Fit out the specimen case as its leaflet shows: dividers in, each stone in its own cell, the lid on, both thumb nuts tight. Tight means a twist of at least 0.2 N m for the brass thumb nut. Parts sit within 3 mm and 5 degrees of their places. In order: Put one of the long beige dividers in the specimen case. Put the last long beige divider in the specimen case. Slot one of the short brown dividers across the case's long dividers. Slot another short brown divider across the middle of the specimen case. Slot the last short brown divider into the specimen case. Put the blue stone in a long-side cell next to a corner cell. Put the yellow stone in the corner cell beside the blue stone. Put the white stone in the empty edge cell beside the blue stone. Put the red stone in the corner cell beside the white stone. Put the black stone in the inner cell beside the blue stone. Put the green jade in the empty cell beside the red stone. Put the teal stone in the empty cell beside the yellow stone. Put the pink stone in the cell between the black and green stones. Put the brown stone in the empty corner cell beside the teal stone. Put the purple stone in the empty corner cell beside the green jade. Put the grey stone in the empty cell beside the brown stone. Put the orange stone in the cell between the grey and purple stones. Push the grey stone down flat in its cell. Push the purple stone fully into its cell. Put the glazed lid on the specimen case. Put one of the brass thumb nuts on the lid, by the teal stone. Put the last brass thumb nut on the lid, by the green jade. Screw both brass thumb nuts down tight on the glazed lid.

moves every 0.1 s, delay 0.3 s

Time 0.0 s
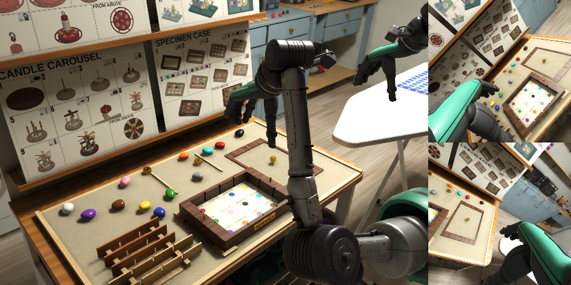C530 R608593479500600500456500590096t515488623i521606624m504606625r487607622l472604602e686588487 L527596429501600500544500410096t515512623i521394624m504394625r487393622l472396602e549617362

hold
B502503504
B508510514
B516520529
B523530542
B529538552
B532542558
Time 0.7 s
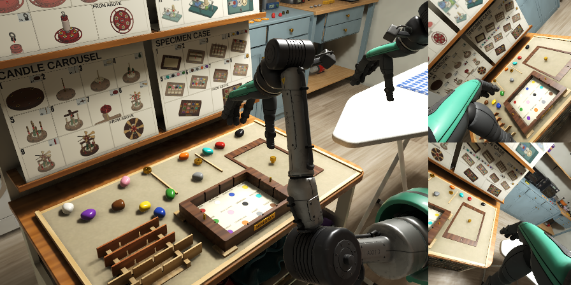C530 R601593478499600500453500588096t515488623i521606624m504606625r487607622l472604602e677588489 L523596425500600500548500412096t515512623i521394624m504394625r487393622l472396602e545617358

B533544562
B532543561
B529539555
B525533546
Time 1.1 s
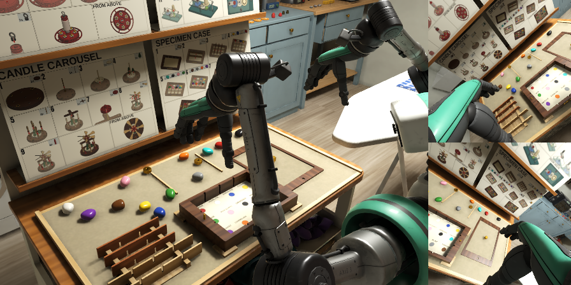C530 R566593469500600500439500579096t515488623i521606624m504606625r487607622l472604602e641588492 L497597404501600500561500421096t515512623i521394624m504394625r487393622l472396602e532617341

B519524534
B511513519
hold
R506498502 L506496502
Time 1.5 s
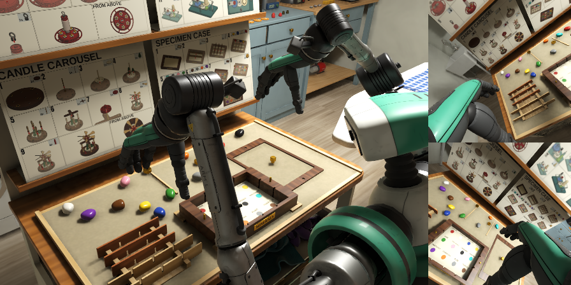C530 R538593456501600500429500570096t515488623i521606624m504606625r487607622l472604602e610588490 L479597382501600501571500430096t515512623i521394624m504394625r487393622l472396602e523617326

hold
hold
hold
hold
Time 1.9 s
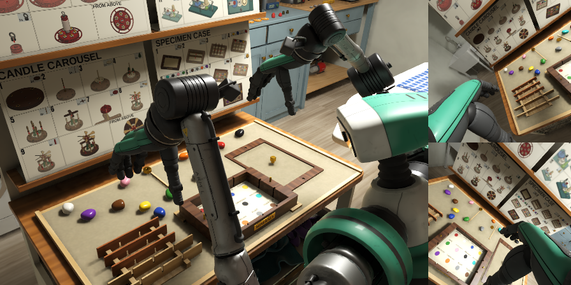C530 R538593455500600500428500570096t515488623i521606624m504606625r487607622l472604602e608588489 L480596381500600500572500431096t515512623i521394624m504394625r487393622l472396602e522617324

R501500499498500501500 L502498500
R500502496496500501500
R497504493492500501500e502501503
R494506490489499501500e503501505
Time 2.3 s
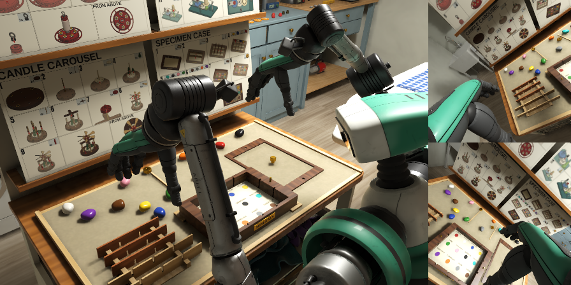C530 R537593455500600500428500570096t515488623i521606624m504606625r487607622l472604602e608588489 L479596381501600500572500431096t515512623i521394624m504394625r487393622l472396602e522617325

R494507487485500502500e503502507
R495508484481501502500e503504509
R495508480477501502500e504505511
R495505477473502501500e504505511
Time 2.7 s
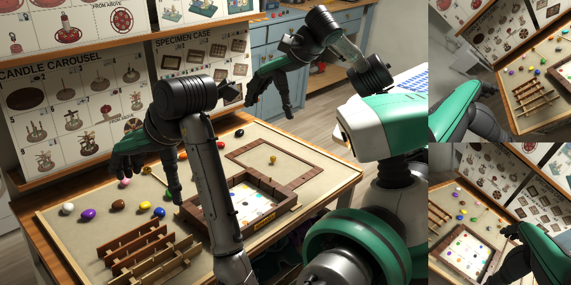C530 R535596451498599484428509569096t515488623i521606624m504606625r487607622l472604602e609589491 L479596381501600500572500431096t515512623i521394624m504394625r487393622l472396602e522617324

R496503474469504499500e505506512
R497500472464507497500e505507514
R498494471460509495500e506508515
R499487471456511492500e507509516
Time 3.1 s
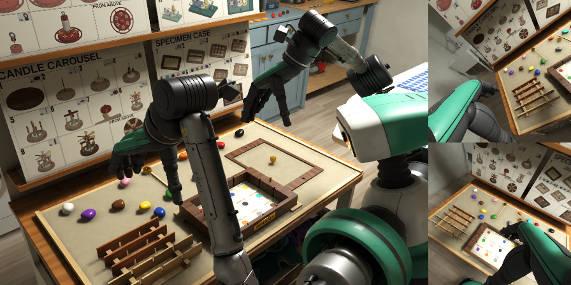C530 R533598440495586449430533563096t515488623i521606624m504606625r487607622l472604602e611591496 L479596381501600500572500431096t515512623i521394624m504394625r487393622l472396602e522617325

R499481474453512488500e507511517
R498472478450514485500e508511517
R497465485447515480500e508511516
R494459493445516476500e508512516
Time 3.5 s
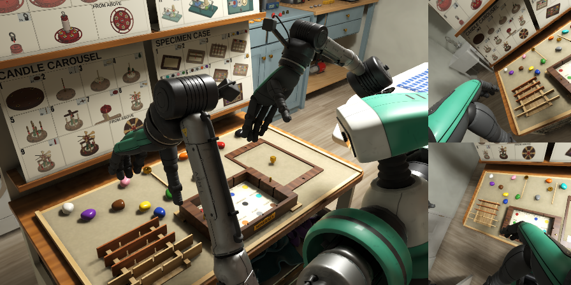C530 R531592426489542410443572541096t515488623i521606624m504606625r487607622l472604602e613594502 L479596381501600500572500431096t515512623i521394624m504394625r487393622l472396602e522617325

R489455503443516472500e508512515
R484453513441516468500e507511513
R479456524441515465500e506512512
R474461534441513463500e506511511
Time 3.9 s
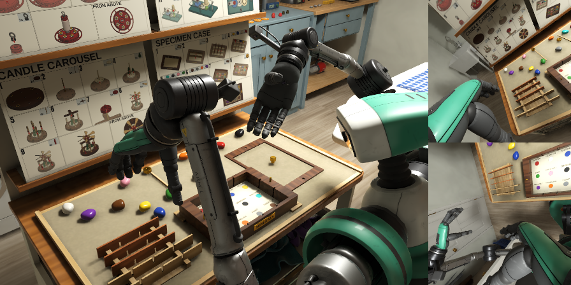C530 R528576422473482405469595491096t515488623i521606624m504606625r487607622l472604602e616598507 L479596381501600500572500431096t515512623i521394624m504394625r487393622l472396602e522617325

R470470542440512461500e503510509
R466482548440512459500e503511509
R465496554440512458500e504509508
R467511559440512458500e506508508
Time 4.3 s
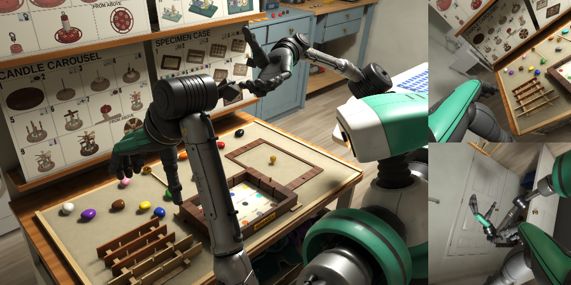C530 R516556438430440460503553415096t515488623i521606624m504606625r487607622l472604602e619602512 L479596381501600500572500431096t515512623i521394624m504394625r487393622l472396602e522617325

R473525563442514458500e509510510
R482536565445516460500e513509511
R496541565450518463500e519508512
R511542565455521468500e525506512
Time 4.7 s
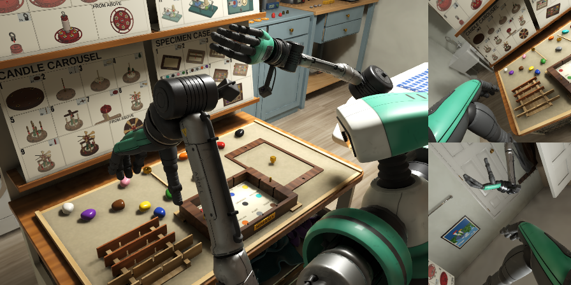C530 R503559461404473510496479402096t515488623i521606624m504606625r487607622l472604602e621604514 L479596381501600500572500431096t515512623i521394624m504394625r487393622l472396602e522617325

R526542564462523471500e531506512
R539537562468524475500
R549534558473524478500
R556532554476525480500
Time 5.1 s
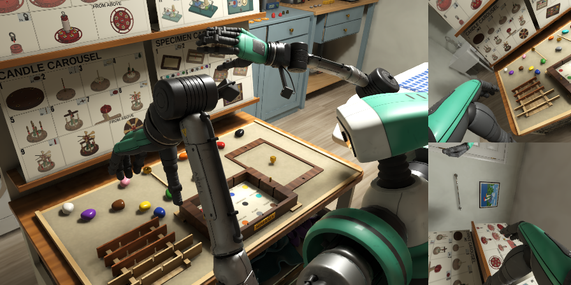C530 R504579488413536533452433444096t515488623i521606624m504606625r487607622l472604602e628608519 L479596381501600500572500431096t515512623i521394624m504394625r487393622l472396602e522617325

R560531548479525481500
R562530541481524483500
R562531535483522484500
R561534530483521484500
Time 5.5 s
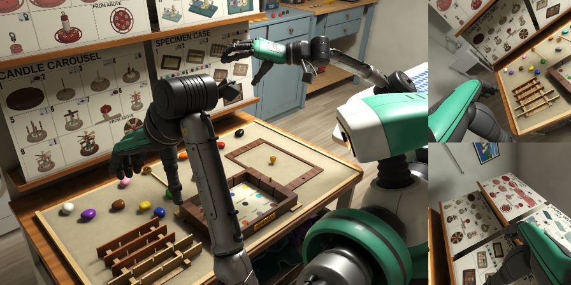C530 R527595511441572537421439492096t515488623i521606624m504606625r487607622l472604602e644611523 L479596381501600500572500431096t515512623i521394624m504394625r487393622l472396602e522617325

R559536525483521484500e533508497
R555537520483520485500
R550536514483518487500
R543535510484516488500
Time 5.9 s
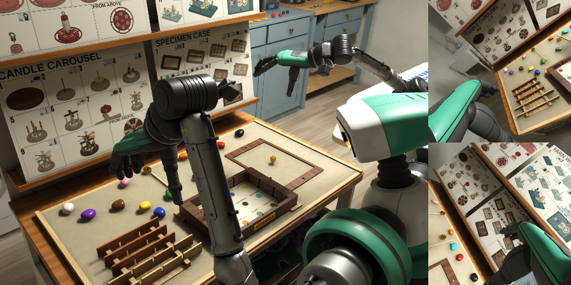C530 R556611525472592528415463536096t515488623i521606624m504606625r487607622l472604602e663617523 L479596381501600500572500431096t515512623i521394624m504394625r487393622l472396602e522617325

R537531507486514489500
R530526505489512490500e514505496
R523520503491509492500
R516513501494506495500
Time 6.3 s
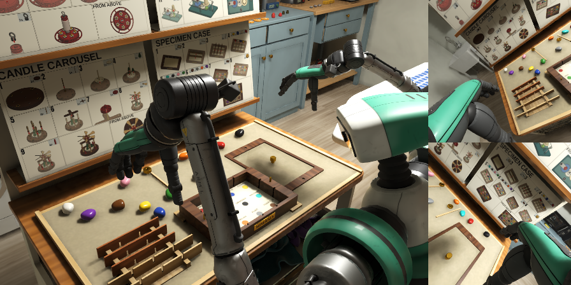C530 R576626528491599510422487561096t515488623i521606624m504606625r487607622l472604602e673623521 L479596381501600500572500431096t515512623i521394624m504394625r487393622l472396602e522617325

R509508500496503497500
hold
R501500500
hold
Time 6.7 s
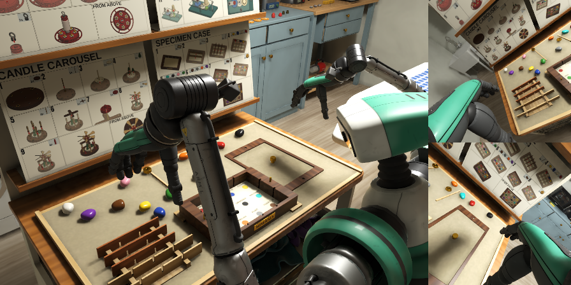C530 R583632528499600500428499569096t515488623i521606624m504606625r487607622l472604602e677624520 L479596381501600500572500431096t515512623i521394624m504394625r487393622l472396602e522617325

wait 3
L499501501
R500500500 L497504503
L493509506499500501500e501502498
L489515509e502503497
L487520512499500501500e502504497
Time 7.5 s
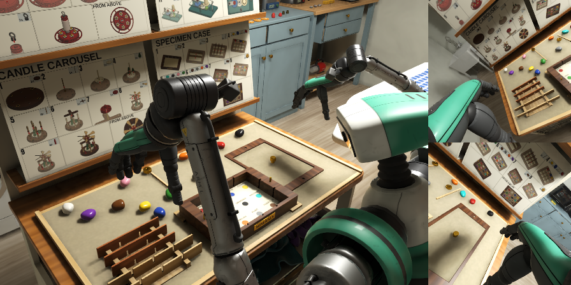C530 R584632528500600500428500569096t515488623i521606624m504606625r487607622l472604602e677624520 L479596381501600500572500431096t515512623i521394624m504394625r487393622l472396602e522617325

L485525515499500501500e501506497
L483529517e501507496
L483534517500501501500e501508496
L485538518500502501500e501510496
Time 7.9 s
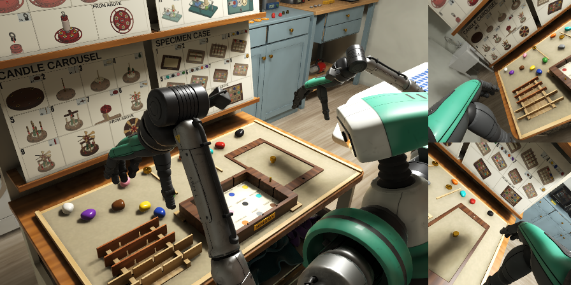C530 R584633528500600500428500569096t515488623i521606624m504606625r487607622l472604602e677624520 L475602385500600499572500431096t515512623i521394624m504394625r487393622l472396602e523618324

L487540519500503501500e501510496
L490539519500504500500e501509496
L493538517501504500500e500509497
L495535515501503499500
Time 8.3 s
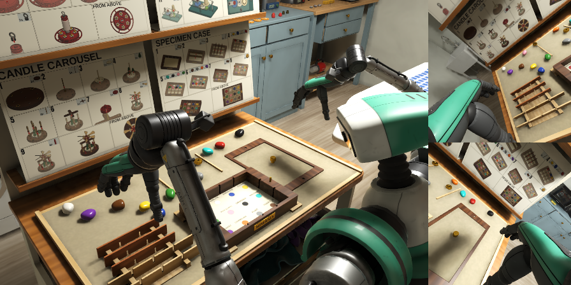C530 R584633528500600500428500569096t515488623i521606624m504606625r487607622l472604602e677624520 L468618393498600498571500429096t515512623i521394624m504394625r487393622l472396602e523622322

L497530513501503499500
L499524511501503499500
L500516508e501504498
L501509504e500504499
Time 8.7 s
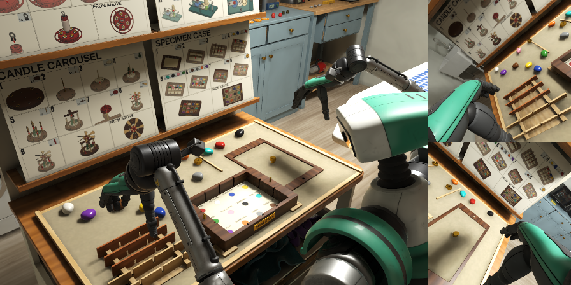C530 R584632528500600500428500569096t515488623i521606624m504606625r487607622l472604602e677624520 L465632399499600499568500426096t515512623i521394624m504394625r487393622l472396602e523625321

L501503502501500500500
L500500500
hold
hold
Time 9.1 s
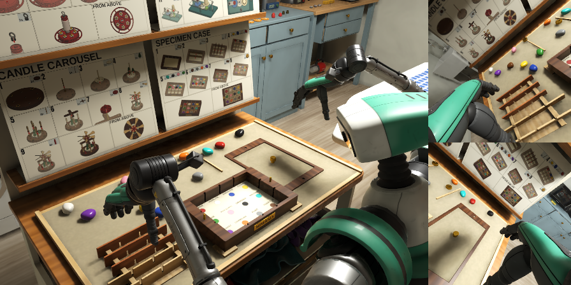C530 R584633528500600500428500569096t515488623i521606624m504606625r487607622l472604602e677624520 L465640403500600500566500425096t515512623i521394624m504394625r487393622l472396602e523626320

hold
hold
hold
L500499499
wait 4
Li501500500r500511501l500502501
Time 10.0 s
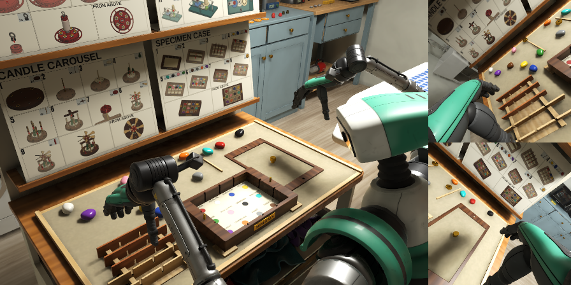C530 R584633528500600500428500569096t515488623i521606624m504606625r487607622l472604602e677624520 L465640403500600500566500425096t515512623i521394624m504394625r487393622l472396602e523626320

Li502500500m501500500r500542494l502524507
Lm502500500r502564467l506554496
Li502500500r503552448l507562468
Lr502525456l504538454
Lr501504479l502512463
Lr500500495l500500484
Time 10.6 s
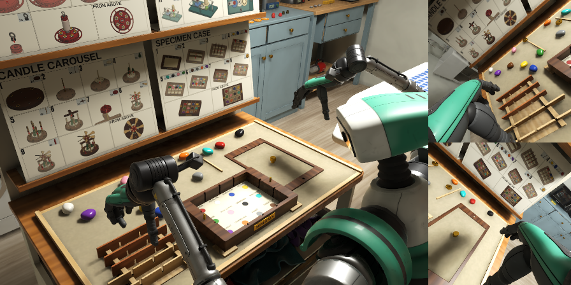C530 R584633528500600500428500569096t515488623i521606624m504606625r487607622l472604602e677624520 L465640403500600500566500425096t515512623i523394624m506394625r489457592l477449598e523626320

Li500502501r500499495l501500494
L501507500t500494501i500509501m500506500
L502518500t500489501i500514501m500512500
L502532500t500489501i500512500m500512500
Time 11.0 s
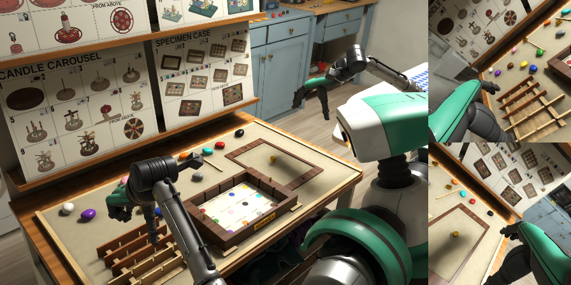C530 R584633528500600500428500569096t515488623i521606624m504606625r487607622l472604602e677624520 L465640403500600500566500425096t515512623i524395624m506394625r490461569l479462561e523626320

L502542501t500487500i500510499m500512500
L502542501500500499500t500487500i500511500m500512500
L501533500t500487500i500512500m500512500
L501520500t500487500i500513500m500512500
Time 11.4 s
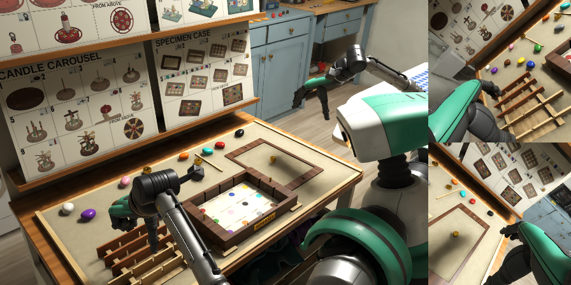C530 R584632528500600500428500569096t515488623i521606624m504606625r487607622l472604602e677624520 L466652403500600500566500425076t515500624i524410625m506407625r490460567l479461559e528624317

L501508500t500489500i500512500m500512500
Lt500490500i500512500m501512500
Lt500491500i500512500m501512500
Lt500491500i500510500m500512500
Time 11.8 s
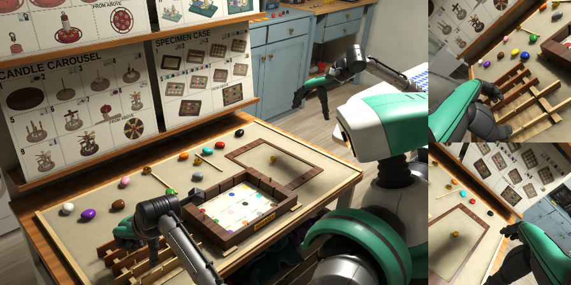C530 R584633528500600500428500569096t515488623i521606624m504606625r487607622l472604602e677624520 L466662403501600500566499425045t515484624i524426625m506422625r490460567l479461559e530623316

Lt500490500i500505500m500505500
Lt500491500i500503500m500506500
Lt500496499i499504499m500504499r500500499
Lt502484494i498511497m499511496r500500497l500499498
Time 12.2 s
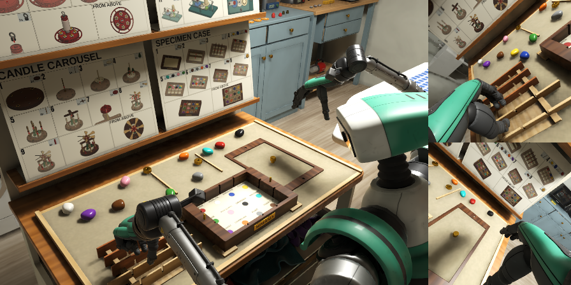C530 R584633528500600500428500569096t515488623i521606624m504606625r487607622l472604602e677624520 L466662403501600500566499425021t515473624i524438626m506436625r490460567l479461559e530623316

L500500499t500498500i500501500m500501500r500500499l500499500
Lt501489497i500504499m500504498r500499499l500500499
L500500499500499500500t499508503i501494502m500496502r500500501l500500501
Lt499505502r500500501
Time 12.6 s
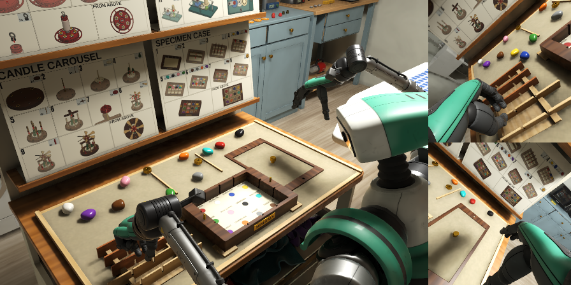C530 R584633528500600500428500569096t515488623i521606624m504606625r487607622l472604602e677624520 L466661403501600500566499425003t516462622i523445624m506443623r490460565l479461558e530623316

L500501500m500497502l500500501
hold
hold
L500500499
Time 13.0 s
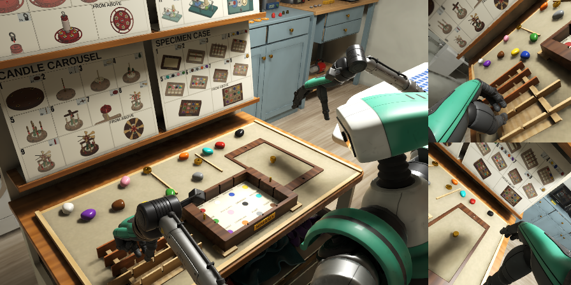C530 R584633528500600500428500569096t515488623i521606624m504606625r487607622l472604602e677624520 L466662403501600500566499425011t515466624i524440626m506440625r490460566l478461559e531622316

hold
L500500499
L500501499
L500503499
L500507499
L500511500
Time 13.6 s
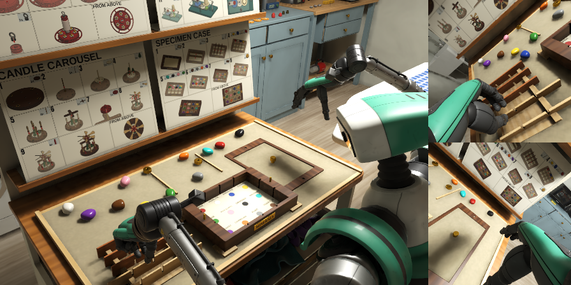C530 R584633528500600500428500569096t515488623i521606624m504606625r487607622l472604602e677624520 L466662402501600500566499425012t515467625i524440626m506440625r490460566l478461559e531622316

L500512500
L500510500
L500505500501500500500
L500502500
